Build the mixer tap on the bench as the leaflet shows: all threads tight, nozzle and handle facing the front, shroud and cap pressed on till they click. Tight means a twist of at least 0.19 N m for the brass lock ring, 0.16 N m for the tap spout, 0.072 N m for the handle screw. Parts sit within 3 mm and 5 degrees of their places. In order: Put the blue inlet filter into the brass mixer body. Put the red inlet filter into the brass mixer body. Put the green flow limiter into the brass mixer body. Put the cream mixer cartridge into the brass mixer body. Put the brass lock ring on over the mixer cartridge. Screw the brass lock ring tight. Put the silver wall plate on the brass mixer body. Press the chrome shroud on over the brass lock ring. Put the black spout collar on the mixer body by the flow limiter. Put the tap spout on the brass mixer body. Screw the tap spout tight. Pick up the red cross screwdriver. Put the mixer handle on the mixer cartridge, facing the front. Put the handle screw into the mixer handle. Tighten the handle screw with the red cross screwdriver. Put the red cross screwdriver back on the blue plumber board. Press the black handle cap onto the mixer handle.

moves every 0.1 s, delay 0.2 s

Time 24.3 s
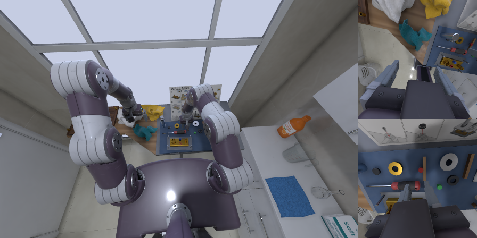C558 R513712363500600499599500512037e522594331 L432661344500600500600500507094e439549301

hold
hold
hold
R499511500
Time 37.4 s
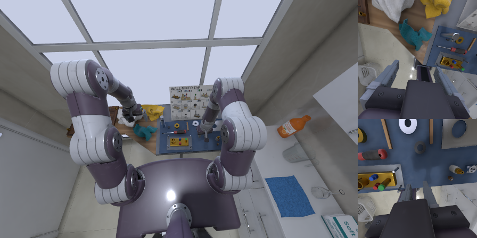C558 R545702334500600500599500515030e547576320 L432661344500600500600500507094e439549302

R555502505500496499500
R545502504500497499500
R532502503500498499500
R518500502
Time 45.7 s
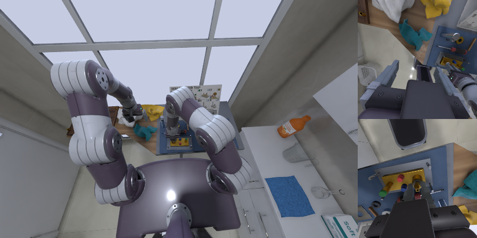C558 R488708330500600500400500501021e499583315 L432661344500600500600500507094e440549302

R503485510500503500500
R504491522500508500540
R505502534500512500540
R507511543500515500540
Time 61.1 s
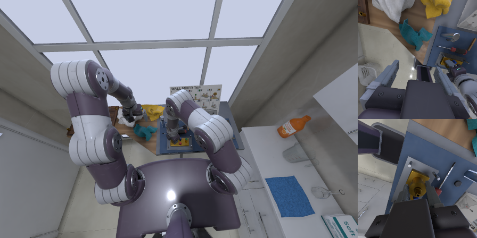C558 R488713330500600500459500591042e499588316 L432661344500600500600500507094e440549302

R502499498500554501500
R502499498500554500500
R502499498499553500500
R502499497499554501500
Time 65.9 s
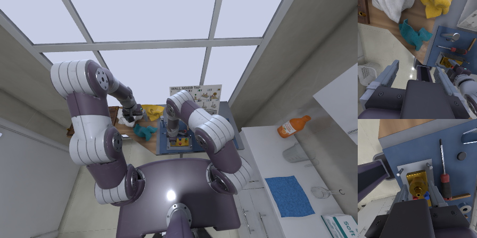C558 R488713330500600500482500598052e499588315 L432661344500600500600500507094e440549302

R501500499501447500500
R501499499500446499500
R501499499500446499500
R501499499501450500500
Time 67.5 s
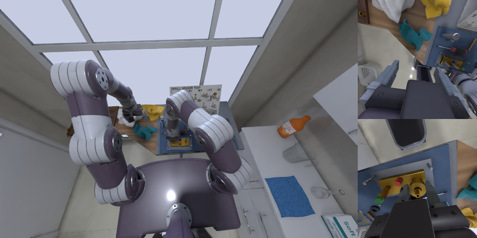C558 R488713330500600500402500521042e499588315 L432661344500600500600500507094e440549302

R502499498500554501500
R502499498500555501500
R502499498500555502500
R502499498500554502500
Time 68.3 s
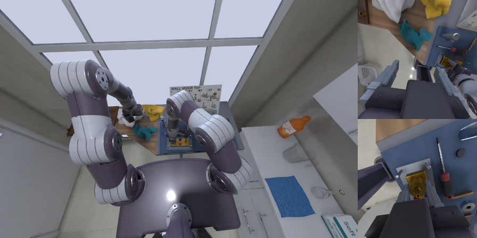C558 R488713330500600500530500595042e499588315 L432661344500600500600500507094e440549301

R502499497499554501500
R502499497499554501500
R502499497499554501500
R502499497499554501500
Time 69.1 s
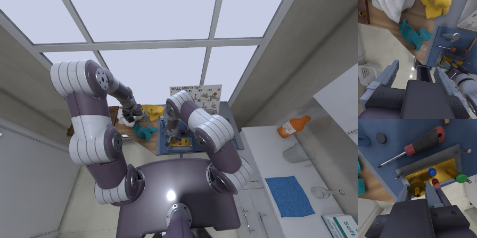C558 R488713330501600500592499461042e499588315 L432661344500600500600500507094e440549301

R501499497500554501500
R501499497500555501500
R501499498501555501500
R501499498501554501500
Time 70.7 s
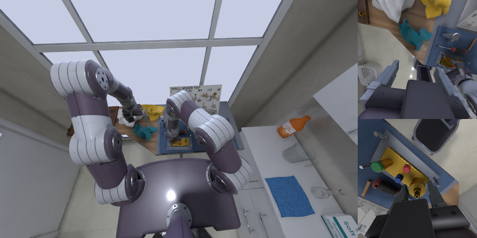C558 R488713330500600500437500423052e499589315 L432661344500600500600500507094e440549302

R500499499500456500500
R500499499501448500500
R501499499501446500500
R501500499500446499500
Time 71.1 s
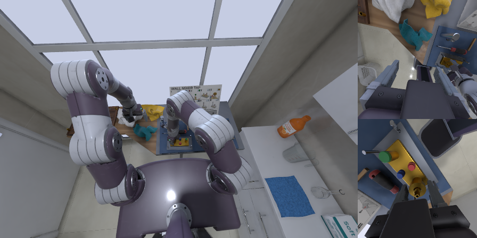C558 R488713330500600500478500403052e499588315 L432661344500600500600500507094e440549302

R501500499500447499500
R501499499500446500500
R501499499500446500500
R501499499501447500500
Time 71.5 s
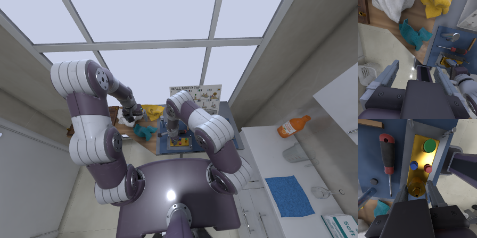C558 R488713330500600500557500418052e499589315 L432661344500600500600500507094e440549302

R501499499501447499500
R501499499500446499500
R500499499500446499500
R501499499500446500500
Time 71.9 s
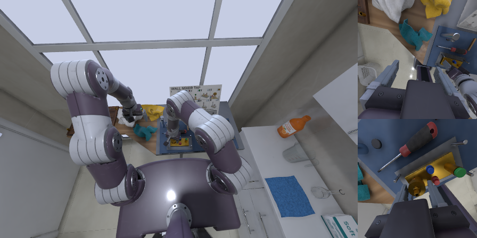C558 R488713330500600500599500487052e499588315 L432661344500600500600500507094e440549302

R501500499500446500500
R501500499501447499500
R501499499501447499500
R501499499500446499500
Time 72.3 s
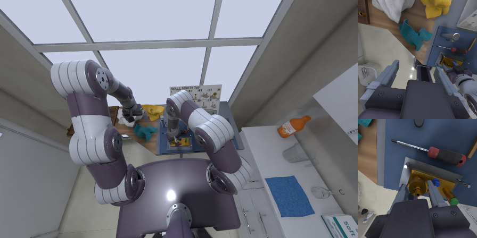C558 R488713330500600500576500565052e499588315 L432661344500600500600500507094e440549302

R501499499500446500500
R501499499500446500500
R501500499501446499500
R501500499501446499500
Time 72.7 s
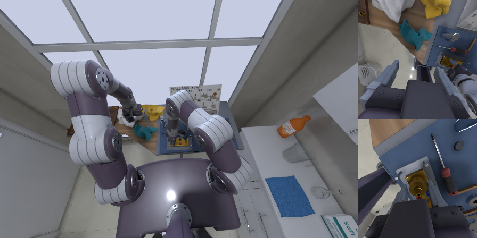C558 R488713330500600500502500600052e499588316 L432661344500600500600500507094e440549302

R501499499500447500500
R501499499500447500500
R501499500501447500500
R500499500501447500500
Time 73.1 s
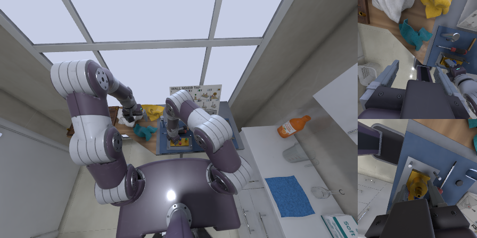C558 R488713330500600500427500569052e498588316 L432661344500600500600500507094e440549302

R500499499501450499500
R501499499500469500500
R501499499500490500500
hold
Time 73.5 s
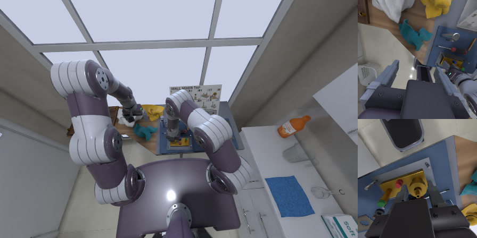C558 R488713330500600500400500500052e498588316 L432661344500600500600500507094e440549302

R501499499500500500482
hold
hold
hold
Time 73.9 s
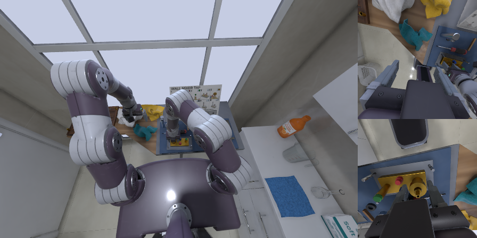C558 R488713330500600500400500496042e498588316 L432661344500600500600500507094e440549302

R501500499500504500500
R501500499500521500500
R501500499500538501500
R501500499500545501500
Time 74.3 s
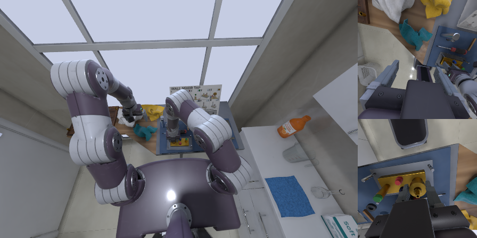C558 R488713330500600500400500503042e498588316 L432661344500600500600500507094e440549302

R502500499500547501500
R502500499500547501500
R502500499500547501500
R502500499500547501500
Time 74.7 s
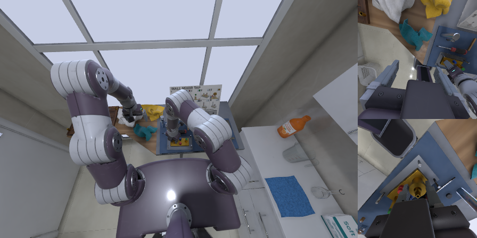C558 R488713330501600500425500566042e498588316 L432661344500600500600500507094e440549302

R502500498500547501500
R502500498500547501500
R503500498500547501500
R503500498500547500500
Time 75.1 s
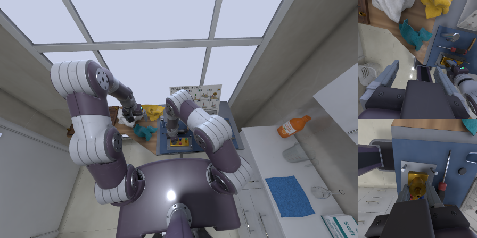C558 R488713330500600500488500599042e498588316 L432661344500600500600500507094e440549302

R503500498500546500500
R503500497500538500500
R502500497499530500500
R502500497499528500500
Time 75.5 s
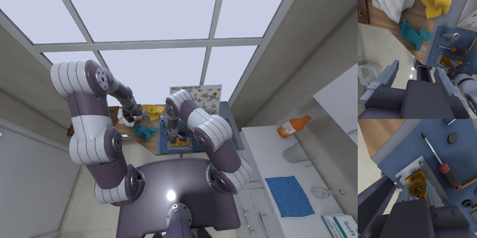C558 R488713330500600501555499583042e499588316 L432661344500600500600500507094e440549302

R502500497499527501500
R502500497499527501500
R502500497499525500500
R502500497499515500500
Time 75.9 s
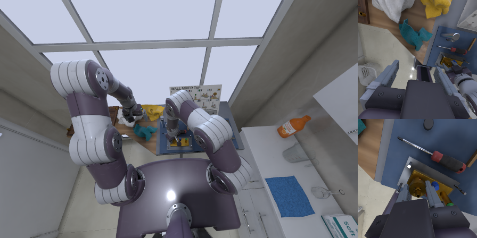C558 R488713330500600501585500553042e498588316 L432661344500600500600500507094e440549302

hold
hold
R502499497499509500500
R502499497499519501500
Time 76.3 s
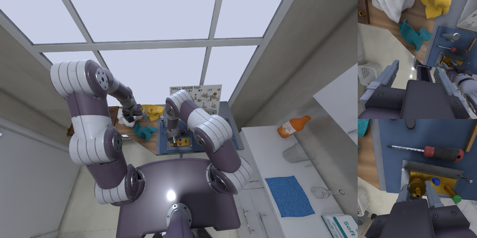C558 R488713331500600501593499536042e498588316 L432661344500600500600500507094e440549302

R502499497500521501500
R502499497500521500500
R501499497499521500500
R501499497499521501500
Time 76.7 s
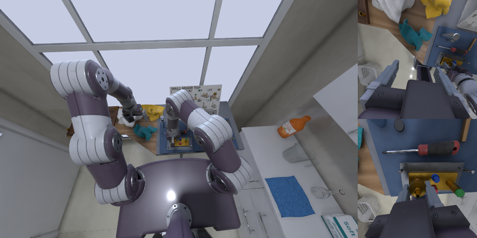C558 R488713330500600501599500510042e498588316 L432661344500600500600500507094e440549301

R501499497500521501500
R501499498500521500500
R501499499500513500500
R502499500500506501500
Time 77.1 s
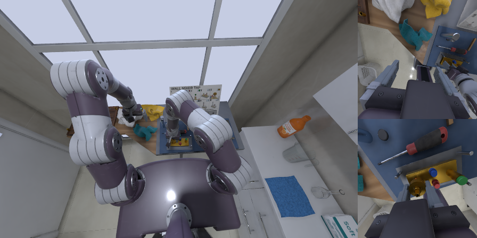C558 R488714330501600500598500479042e498588316 L432661344500600500600500507094e440549302

hold
hold
R501499499
R501499499500501500514
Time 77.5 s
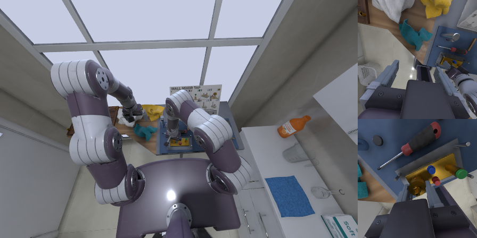C558 R488713330500600500596500472042e498588316 L432661344500600500600500507094e440549302

R500499499500501500513
hold
hold
R501498499
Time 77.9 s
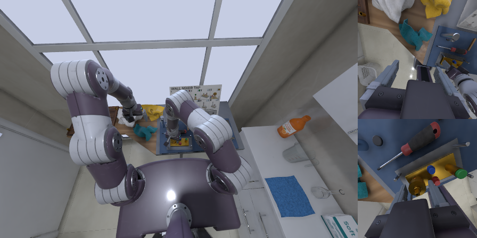C558 R488713330500600500596500471055e498588316 L432661344500600500600500507094e439549302

R501489499
R502480502500501500489
R508478514500505500500
R515481527500509500500
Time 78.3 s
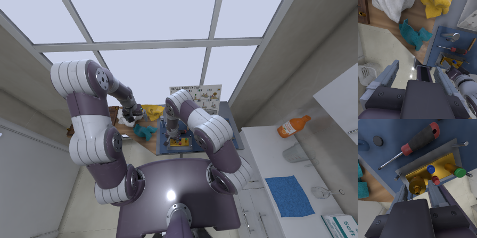C558 R488710330500600500596500471044e499584315 L432661344500600500600500507094e440549302

R522491539500512500500
R529501545500515500500
R539505539500518500500
R548506529501520500500
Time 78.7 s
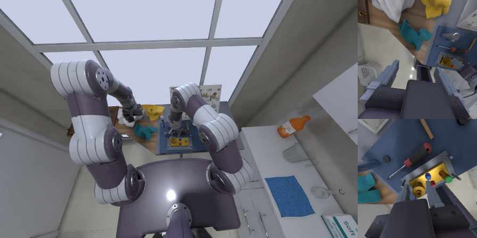C558 R495704344500600500590500457044e509583322 L432661344500600500600500507094e440549302

R555507518501521500500
R558507511501522499500
R559508506501522499500
R558508504500521499500
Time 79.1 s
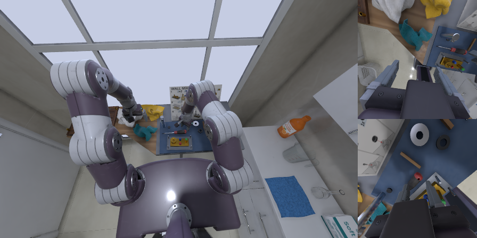C558 R517707355499600500572500431044e526586329 L432661344500600500600500507094e439549301

R558507503500520499500
R559507503500521499500
R559507503501521499500
R558507503501521499500
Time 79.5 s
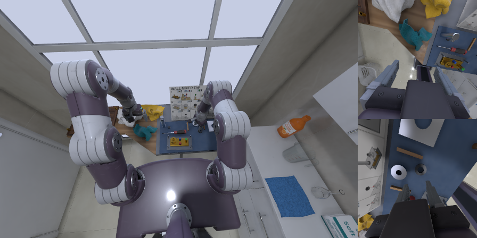C558 R542711357499600500547500412044e544589332 L432661344500600500600500507094e439549302

R555507502500520499500
R550507501500518499500
R539505502501514499500
R525502501500509499500
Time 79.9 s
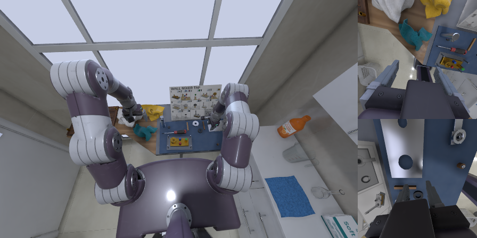C558 R566714359499600500517500402044e561594331 L432661344500600500600500507094e439549302

R511501499500504499500
R503499499
hold
R499499499
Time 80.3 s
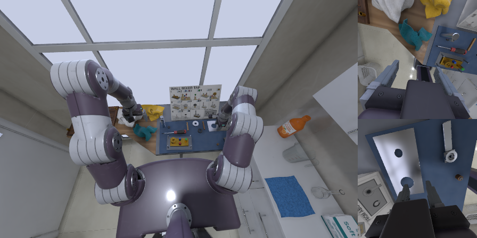C558 R576716359500600500506500400044e565596330 L432661344500600500600500507094e439549302

hold
hold
hold
R499499499
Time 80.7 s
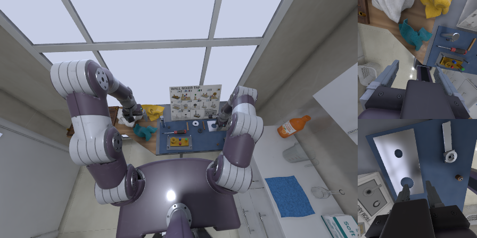C558 R576716359500600500506500400044e565596330 L432661344500600500600500507094e439549302

hold
R499499499
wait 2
R498506499
R497514500500501500500
R496519500
R496520500
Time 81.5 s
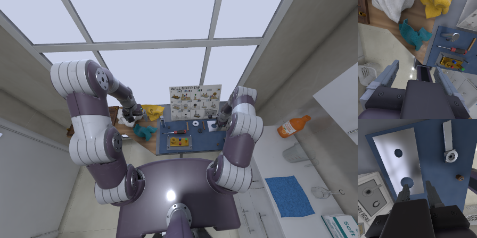C558 R575718359500600500506500400044e565599331 L432661344500600500600500507094e439549302

R497516499
R498510499
R499506499
R500503499
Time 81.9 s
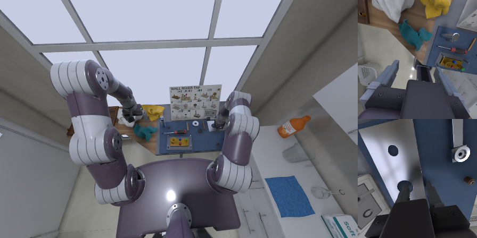C558 R574726360500600500505500400044e564606331 L432661344500600500600500507094e439549301

R500501499
hold
R500500499
R500500499500500500476
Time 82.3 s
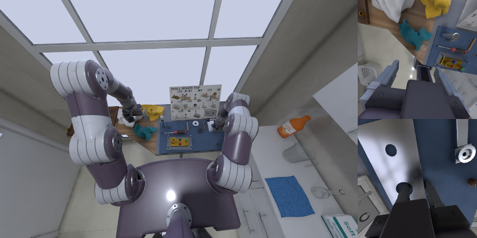C558 R574728360500600500505500400044e564607332 L432661344500600500600500507094e439549302

hold
hold
hold
hold
